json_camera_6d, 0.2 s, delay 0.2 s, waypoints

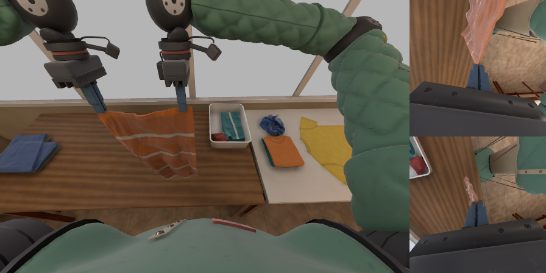R -62 -83 382, 1 79 62, 3 62 -79, 3. L -290 -79 379, 1 78 62, 3 62 -78, 3. Base. Head 0 52. Camera 795, 0 -61 -79
{"right": {"position": [-0.062, -0.083, 0.382], "rotation": [1.000, -0.024, 0.019, 0.030, 0.619, -0.785], "gripper": 0.003}, "left": {"position": [-0.290, -0.079, 0.379], "rotation": [1.000, -0.024, 0.019, 0.030, 0.624, -0.781], "gripper": 0.003}, "base": [0.000, 0.000, 0.000], "head": [0.000, 0.908]}

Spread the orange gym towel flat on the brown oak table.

{"right": {"position": [-0.062, -0.083, 0.382], "rotation": [1.000, -0.023, 0.014, 0.025, 0.620, -0.784], "gripper": 0.001}, "left": {"position": [-0.291, -0.079, 0.379], "rotation": [1.000, -0.023, 0.018, 0.029, 0.623, -0.782], "gripper": 0.000}, "base": [0.000, 0.000, 0.000], "head": [0.002, 0.907]}
